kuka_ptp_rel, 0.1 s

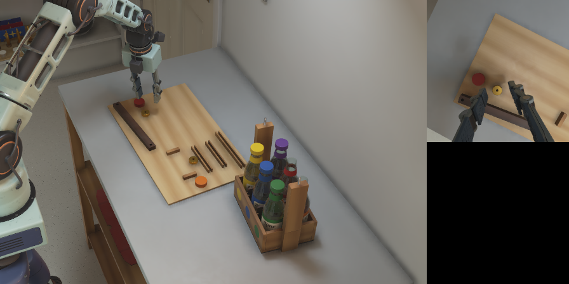R joints -36 54 6 78 -7 41 0, 514 406 88, 10 8 -99, 70 -71 1, 47. Torso joints 435. Base. Camera 35 -1055 1309, 32 66 -68, 91 -41 3

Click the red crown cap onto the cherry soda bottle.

PTP_REL {A1 -1.28, A2 1.84, A3 0.00, A4 -2.94, A5 -0.29, A6 1.44, A7 0.41}
